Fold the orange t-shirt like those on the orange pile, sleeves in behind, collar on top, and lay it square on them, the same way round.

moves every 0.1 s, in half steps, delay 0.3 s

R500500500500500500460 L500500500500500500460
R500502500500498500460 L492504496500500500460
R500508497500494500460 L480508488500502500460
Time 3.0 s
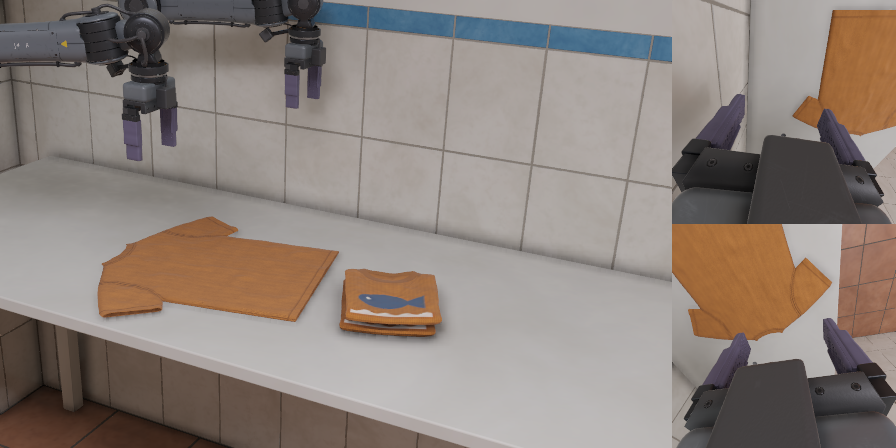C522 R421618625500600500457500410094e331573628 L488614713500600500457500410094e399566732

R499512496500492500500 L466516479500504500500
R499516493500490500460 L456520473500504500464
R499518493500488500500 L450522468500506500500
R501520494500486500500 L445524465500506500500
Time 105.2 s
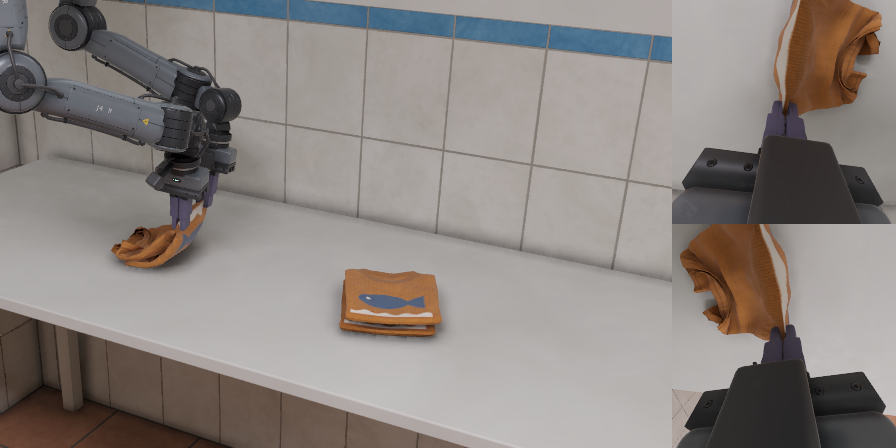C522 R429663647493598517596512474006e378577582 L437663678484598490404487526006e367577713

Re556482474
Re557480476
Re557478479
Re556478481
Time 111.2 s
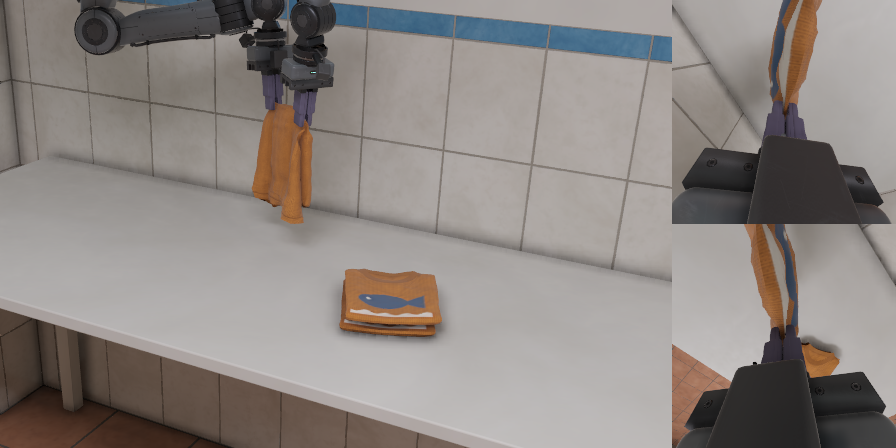C522 R488615670493599512587501549006e452518608 L472614698506599488413500450006e380578710

hold
hold
hold
hold
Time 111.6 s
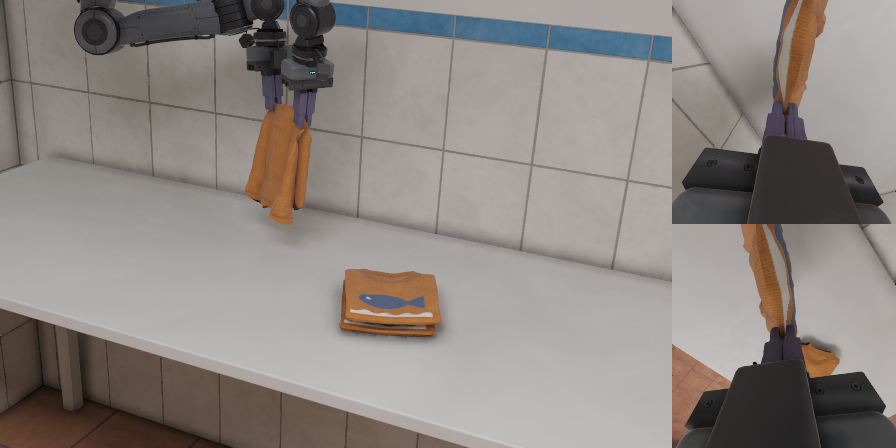C522 R488615670493599512587501549006e452518608 L472614698506599488413500450006e380578710

hold
hold
hold
hold
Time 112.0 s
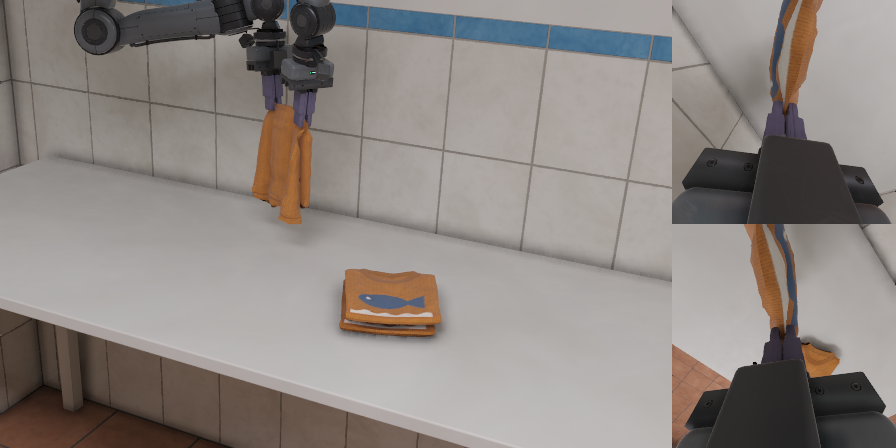C522 R488615670493599512587501549006e452518608 L472614698506599488413500451006e380578710

hold
hold
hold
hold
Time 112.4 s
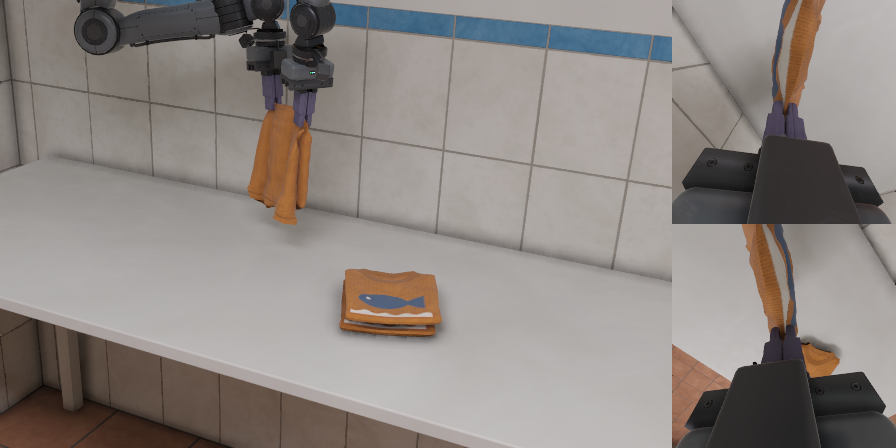C522 R488615670493599512587501549006e452518608 L472614698506599488413500451006e380578710

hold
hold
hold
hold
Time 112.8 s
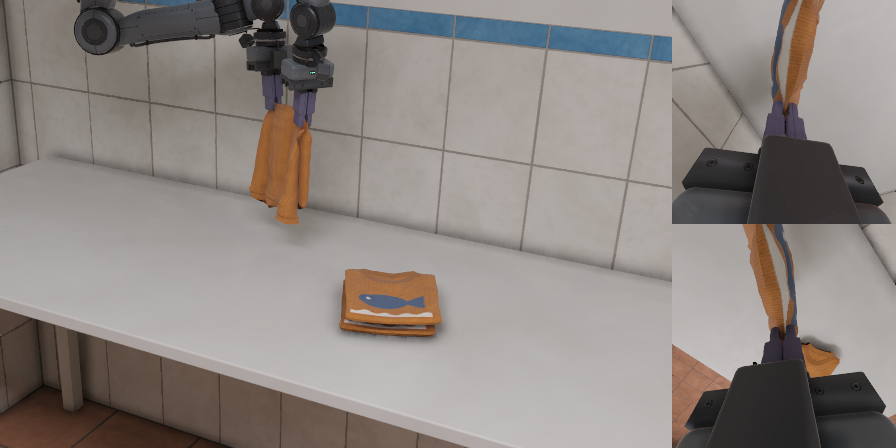C522 R488615670493599512587501549006e452518608 L472614698506599488413500451006e380578710

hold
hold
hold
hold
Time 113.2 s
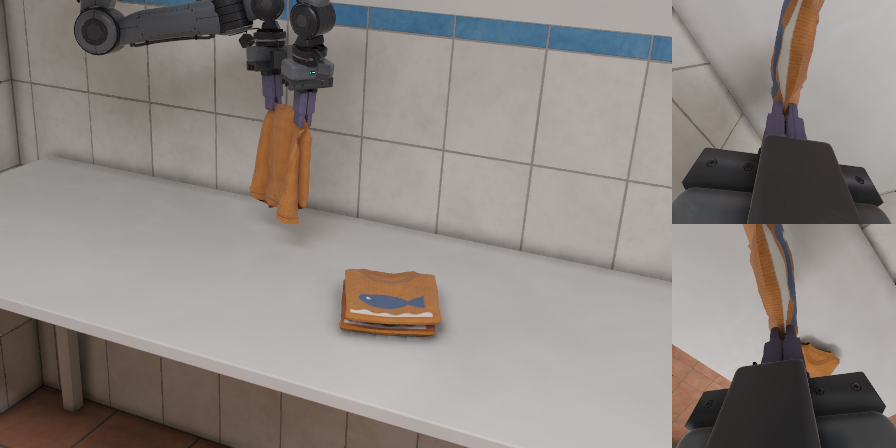C522 R488615670493599512587501549006e452518608 L472614698506599488413500451006e380578710

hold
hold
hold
B502496503
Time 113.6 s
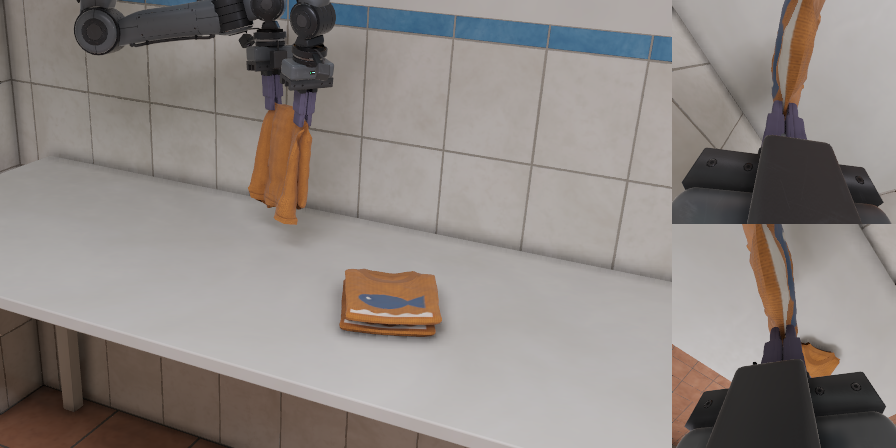C522 R488615670493599512587501549006e452518608 L472614698506599488413500451006e380578710

B504490508
B506485513
B509480517
B511474522
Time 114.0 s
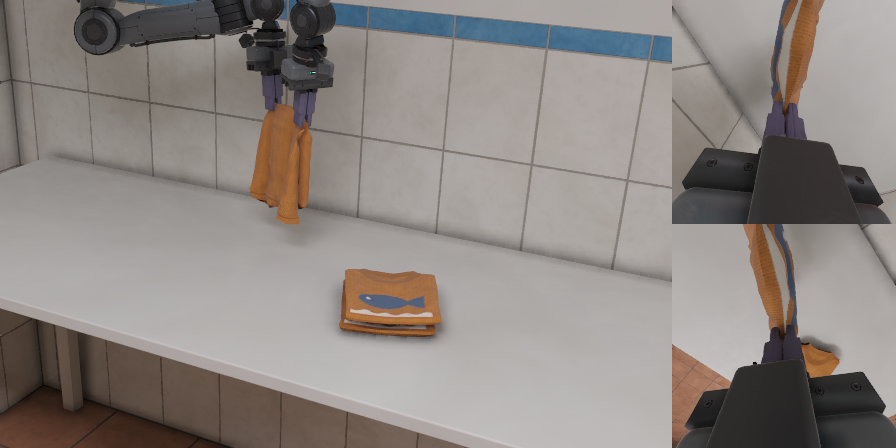C522 R488615670493599512587500550006e453518607 L472614698506599488413500450006e380578708

B514469527
B516464531
B518460534
B520456538
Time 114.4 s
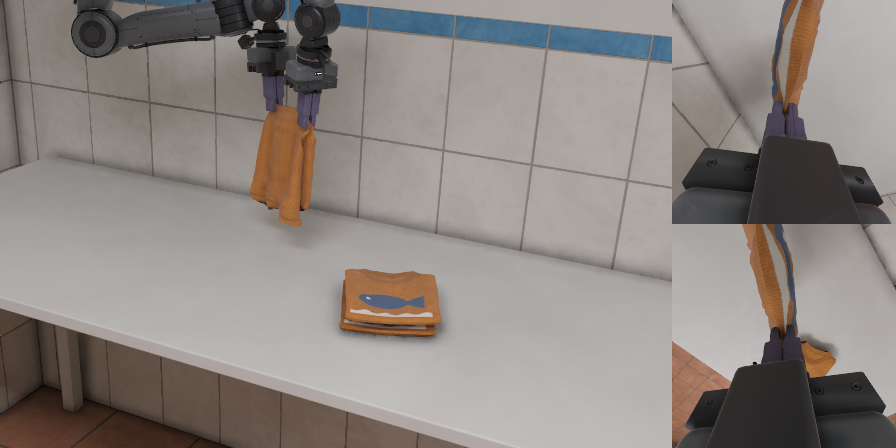C522 R491615667492599511584501555006e460518602 L473614693507599488417500445006e381578698

B522452542
B524448545
B525445547
B527443550
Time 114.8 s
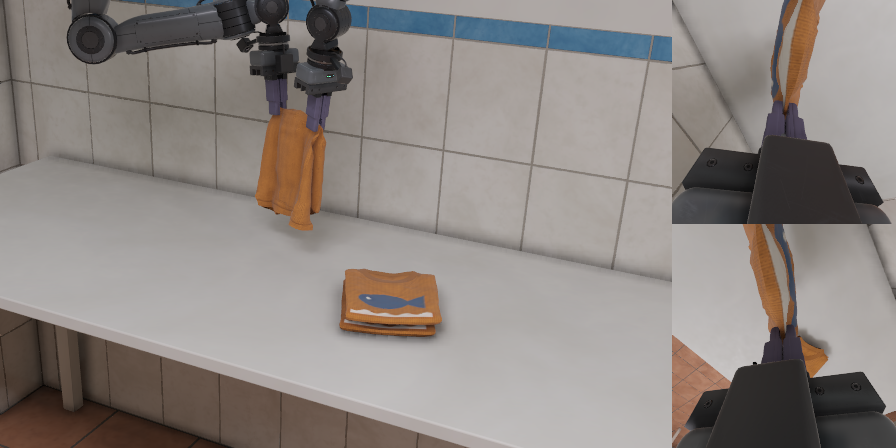C522 R497615662491599510577501564006e474518593 L476614686509599489423500436006e384578679

B528441552
B529438554
B530437555
B530436556
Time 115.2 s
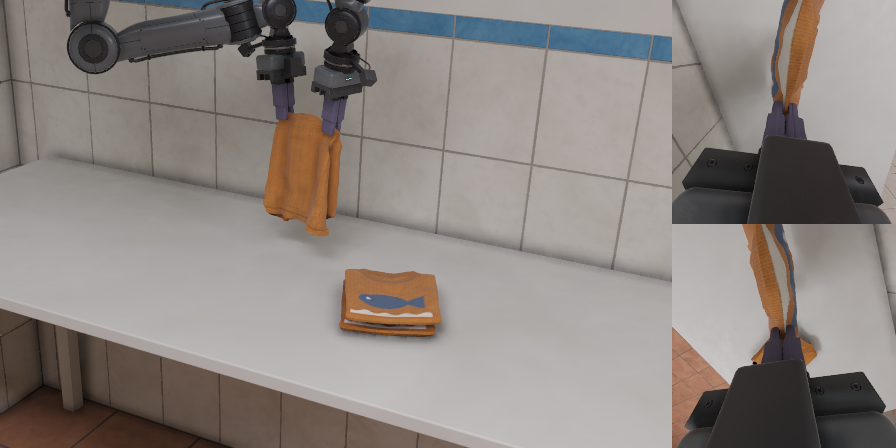C522 R505615656489599509567501575006e493518585 L481614677510599491434500425006e391578655

B530436556
B531435556
B531436555
B530437555
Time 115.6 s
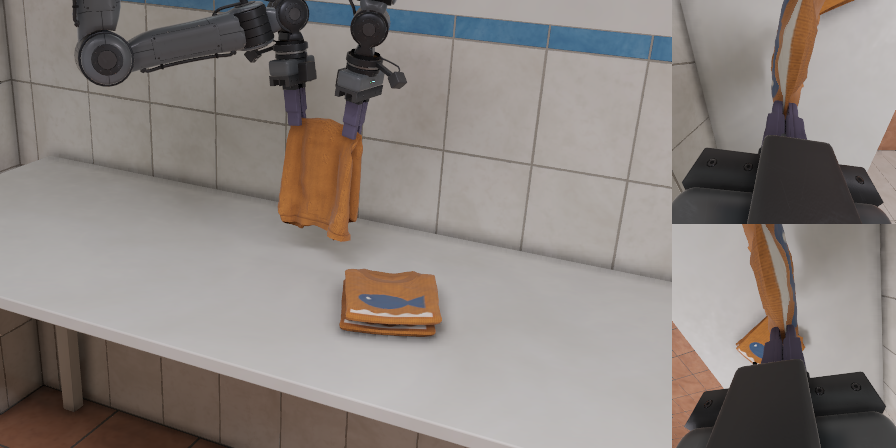C522 R515615651488599507553501585006e516518578 L488614667512599492448500415006e403578630

B529439554
B528440552
B527442550
B525445548
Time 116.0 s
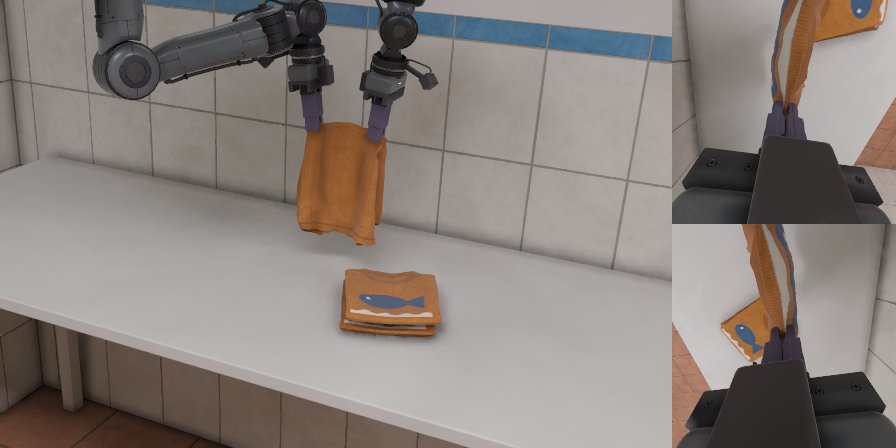C522 R526615647487599505537501593006e539518576 L497614659513599495463500407006e419578608

B523449545
B522452541
B520456538
B518460535
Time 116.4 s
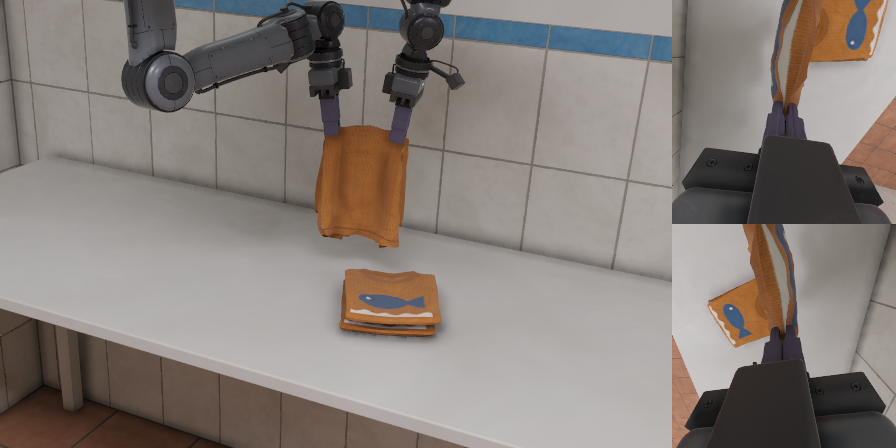C522 R537615646486599503523501597006e560518578 L506614653513599497478500403006e436578591

B516464531
B514469526
B511474522
B509480518
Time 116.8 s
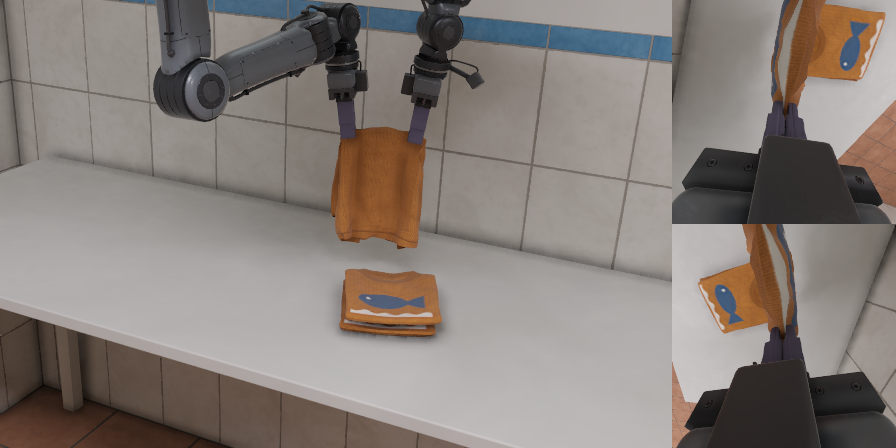C522 R544615646486599501511501599006e575518581 L513614649514599498489500401006e450578581

B506485513
B504491508
B502496503
hold
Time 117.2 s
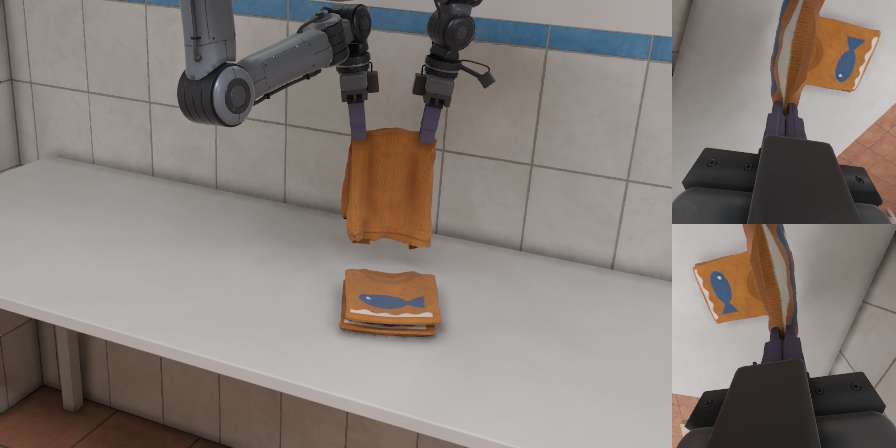C522 R549615646486599500505501600006e582518583 L517614647514599499496500400006e458578576

hold
hold
hold
hold
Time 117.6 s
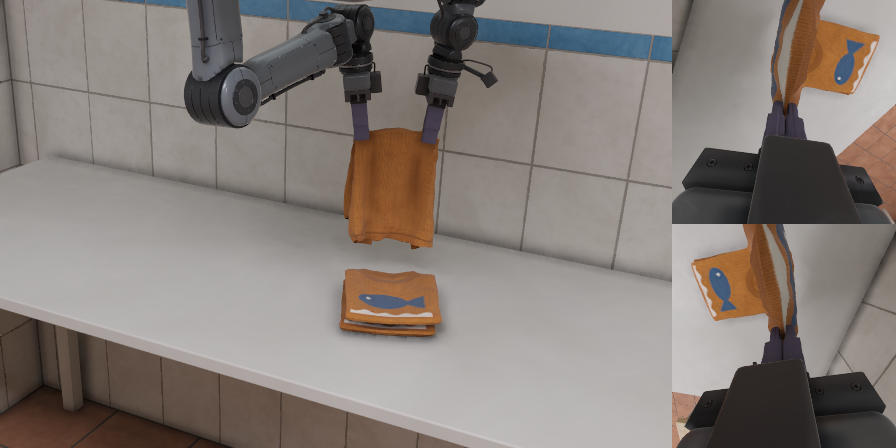C522 R550615647486599500504501600006e583518583 L518614647514599499496500400006e459578575

hold
hold
hold
hold
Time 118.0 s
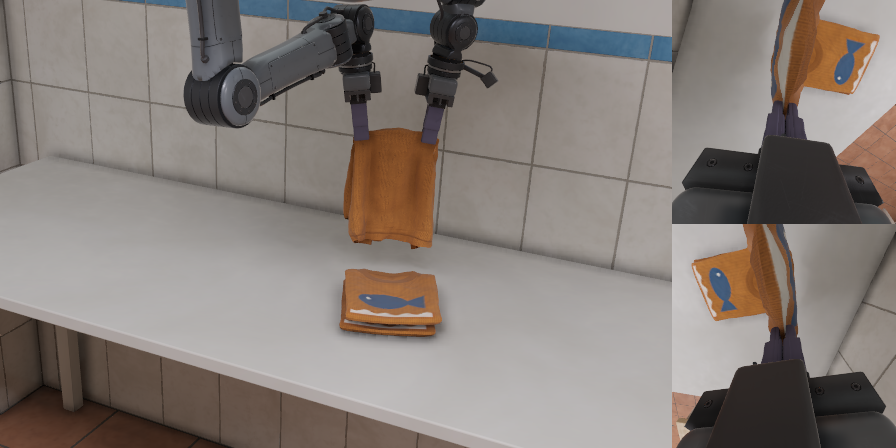C522 R550615646486599500504501600006e583518583 L518614647514599499496500400006e459578575

hold
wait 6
R500508500 L500508500
R500516497502498499500 L500518500502498499500
R499520496 L500522497
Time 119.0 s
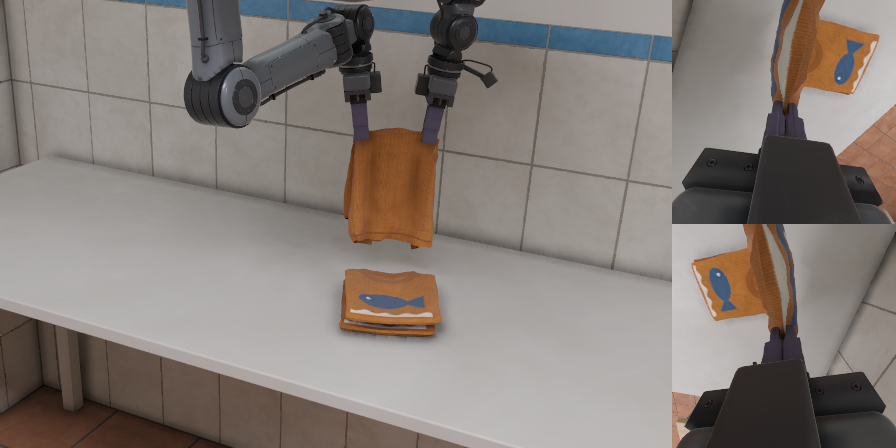C522 R550615646486599500504501600006e583518583 L518614647514599499496500400006e459578575

R502520496503500500500 L501522494
R502520496 L501522494503500500500
R502522493503500500500 L501522494
R499524493 L501522494503502500500
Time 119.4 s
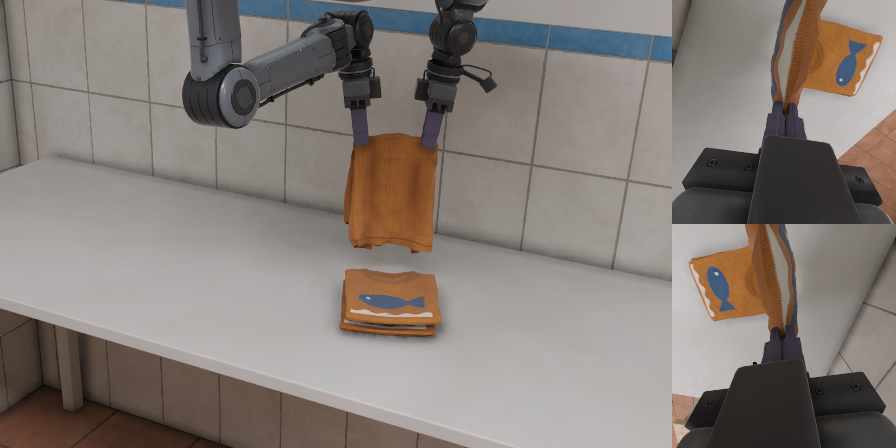C522 R549618646486599501503500600006e583520582 L518618647514599500497500400006e458578574

R501524492503500500500 L501522492
R501522489504500499500 L500522490504500499500
R502522486504500499500 L500524487
R499522483507500499500 L501524482507498499500
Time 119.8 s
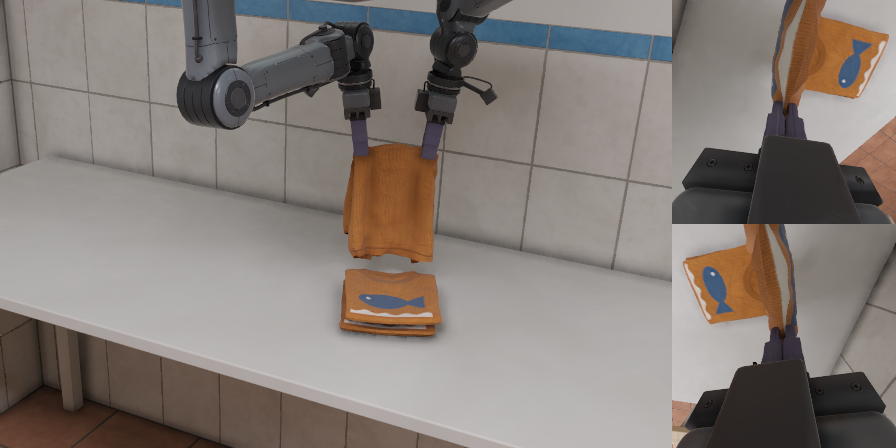C522 R550623645486599503504498600006e584523581 L518623646514599502496502400006e456578573

R500522477510500500500 L500522477510500500500
R498524471510498500500 L498522471510500500500
R498524468510498500500 L498520468510500500500
R498522468513500500500 L498522468512500499500
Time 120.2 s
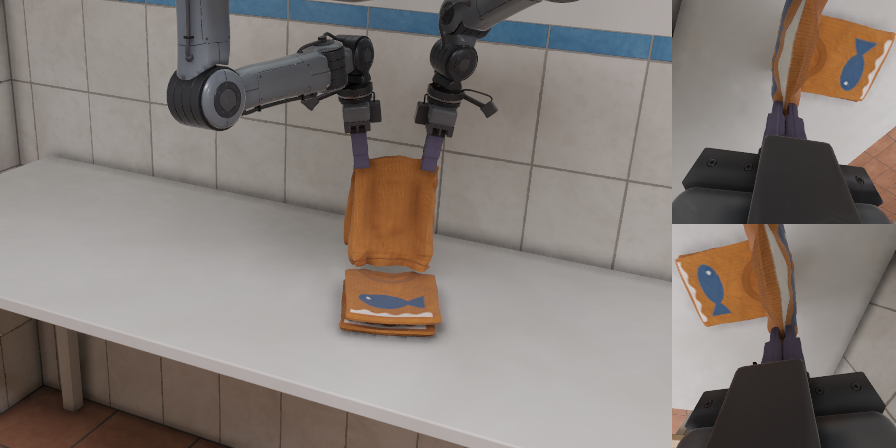C522 R550628641487599507504493600006e590526576 L518629642514599506496507400006e449578571

R499524466513500500500 L498524468512500499500
R499526466513500500500 L500526467512500499500
R498526471513500500500 L498528468512498499500
R498530468512500499500 L498530468512498499500
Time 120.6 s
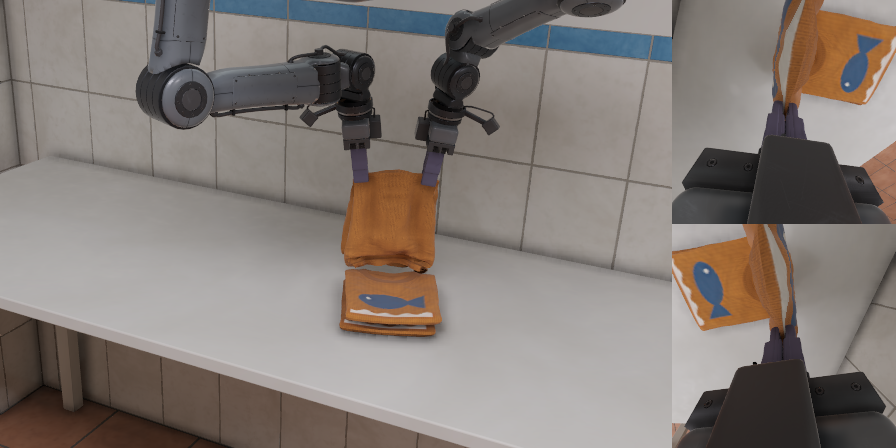C522 R550633634487598516504485599006e598531569 L518634635514598514496515401006e436577574

R500532467512500499500 L500530467513500500500
R498532468513500500500 L500530467514500499500
R499532470516500501500e518516468 L498532468513500497500
R498532468516500501500 L498534468512500499500
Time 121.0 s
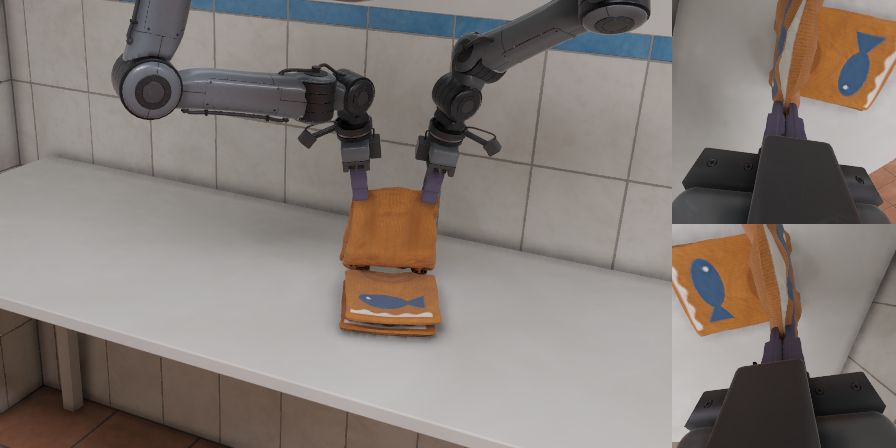C522 R549640627487596524504476597006e603535561 L518640628515596523497524403006e426574584

R500532467514500499500 L500534467513500500500
R500532467514500499500 L498532468516500501500e518502524
R498532468514498499500 L497530470514502499500e523506510
R499530470514500499500 L498528468513500500500
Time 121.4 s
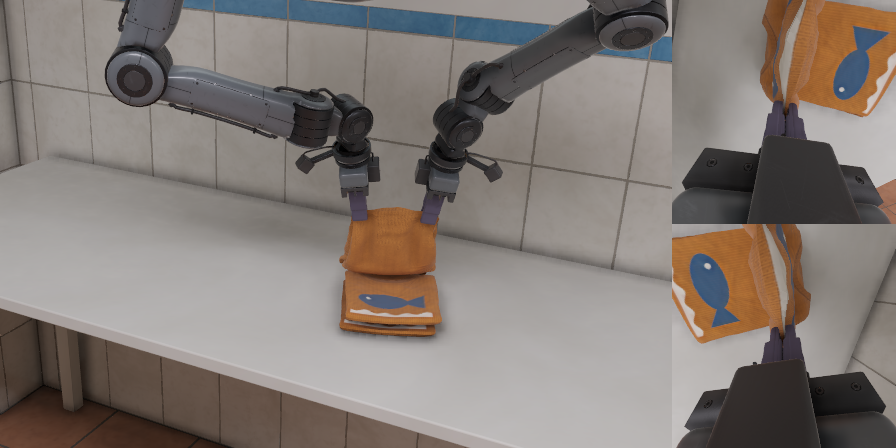C522 R549647620487593534504466594006e606539554 L518647621515593533497534406006e425573594

R498526471513500500500 L499526473513500500500
R499524473513500500500 L501526472513500500500
R499524473513500500500 L499524473513500500500
R499522473513500500500e497522470 L499520473512500499500
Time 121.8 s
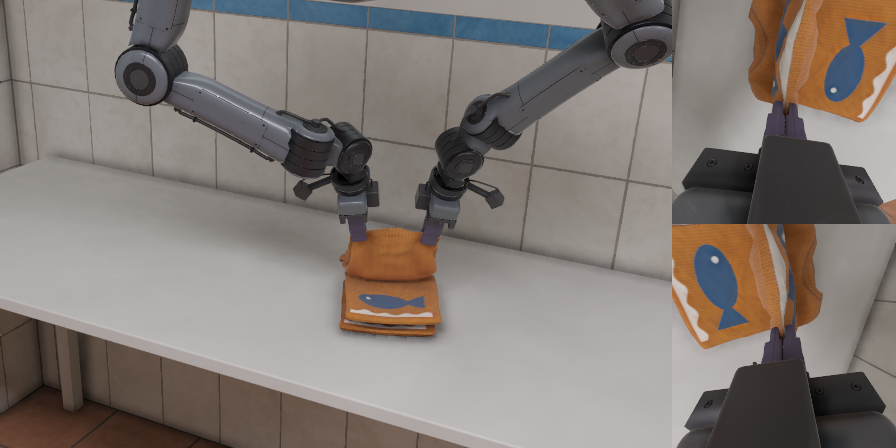C522 R549654613488589544504456590006e607544548 L517654614516589543497544410006e430575595

R499520476512500499500e496528460 L499518476512500499500
R498518478512500499500e496530455 L499518476510500500500
R498516478512500499500e494530457 L500518477510500500500
R500516477510500500500e492524461 L498516478510500500500
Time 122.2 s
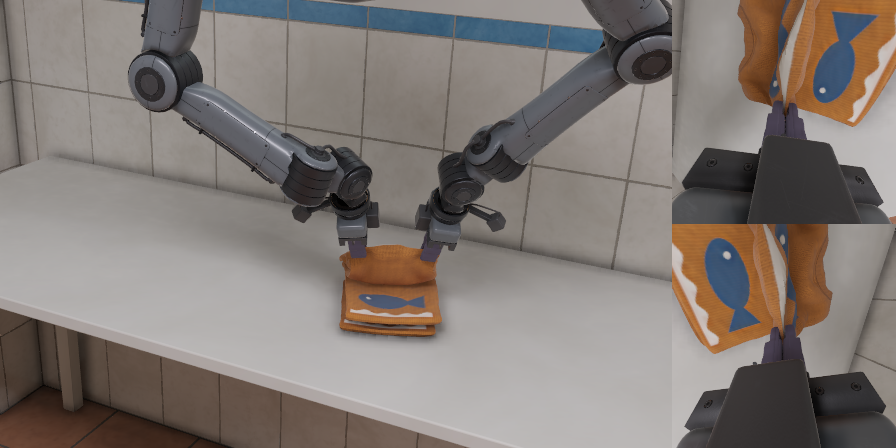C522 R549659607488585552503448586006e607549541 L517659608516585551497552415006e436576591

R498516478510500500500e490522467 L498516478510500500500
R499514483510500500500e491520472 L500514480510500500500
R499514483510500500500e490518475 L498512481508500501500
R499510483510500500500e490514480 L498512481507500499500
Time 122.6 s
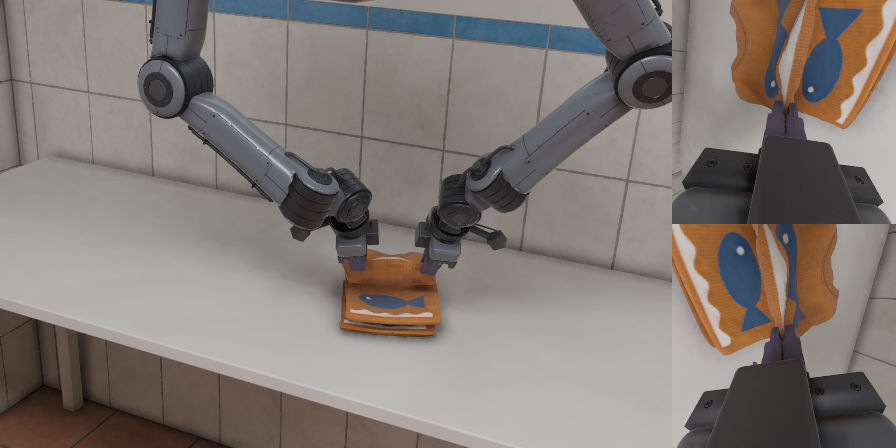C522 R548663602488581558503442581006e605554532 L517663603516580557497558419006e440577586

R498510481507500499500e491512485 L499512483507500499500
R501510484507500499500e491514482 L501510484507500499500
R502508486507500499500e490514477 L500508487507500499500
R499506486507500499500e490514477 L497506487507500499500
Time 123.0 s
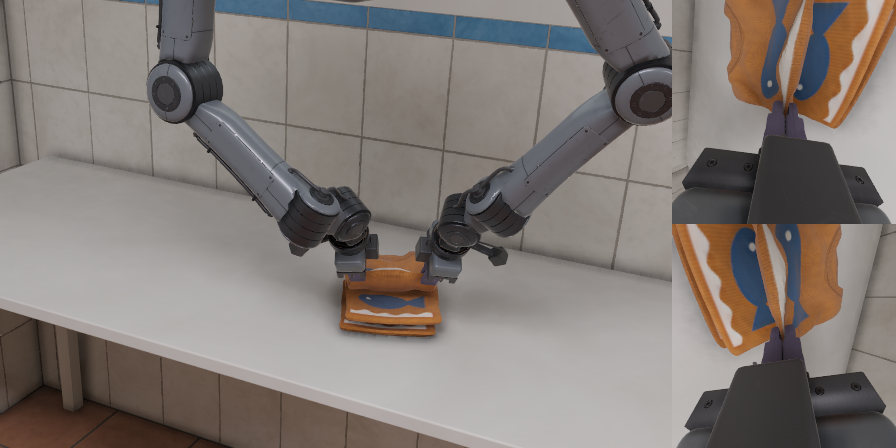C522 R548666598488576564503436577006e603558528 L516666599517577562497563423006e445578580

R499506488507500499500e490512480 L500506487506500501500
R499504493e493508488
hold
L498500501502500499500
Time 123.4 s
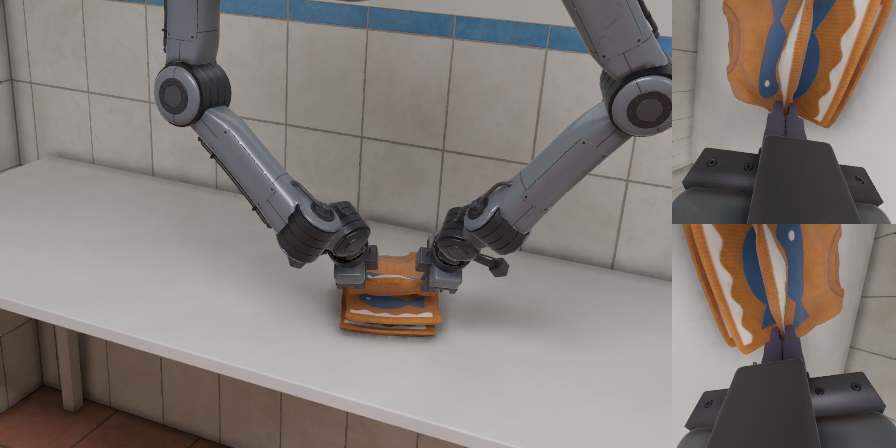C522 R548667595489573567503432574006e601561523 L516667596517573566497567426006e448578576

hold
hold
hold
R502502496 L500500497503500500500
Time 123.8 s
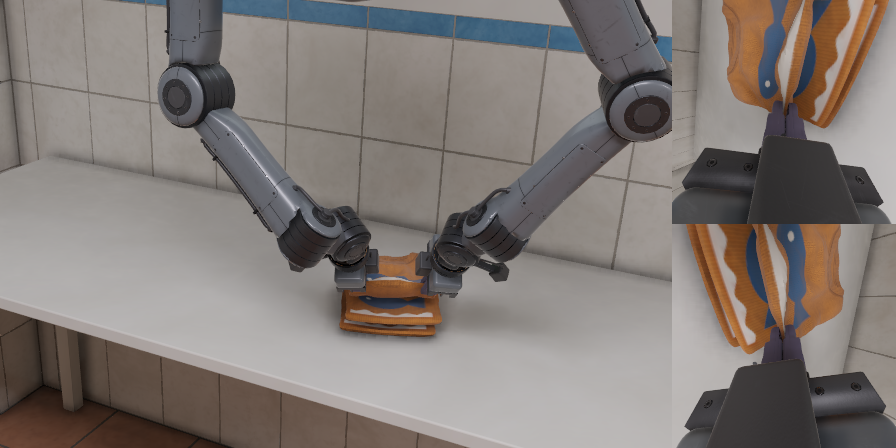C522 R548668594489572568503432573006e601561522 L516668595517572567497568427006e449578576

R502504493503502500500 L501500492504498502500
R503504488506502501500 L503502488506498501500
R502502486507500499500 L503502488506500501500
R503502488507500499500 L501504489506500501500
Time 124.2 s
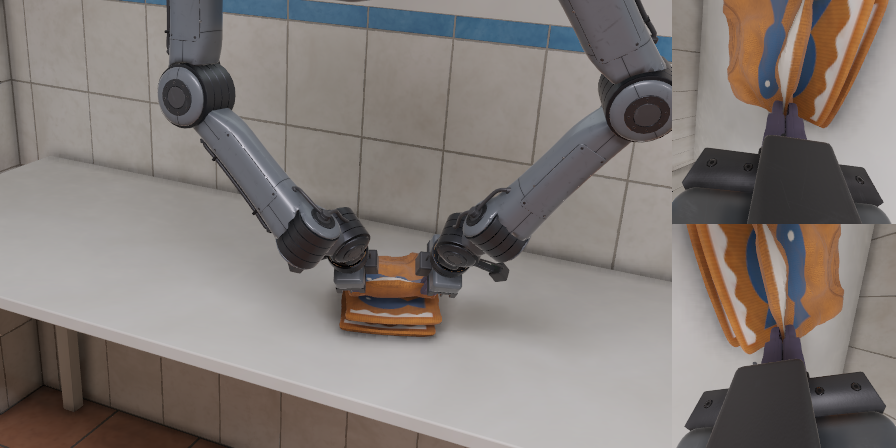C522 R548668594489572568503431573006e601561522 L516668595517572568497569428006e450578574

R503504490507500499500 L501504489507500499500
R501506489507500499500 L501504489507500499500
R500506490507500499500 L501506489504500499500
R500504490 L501506492504500499500
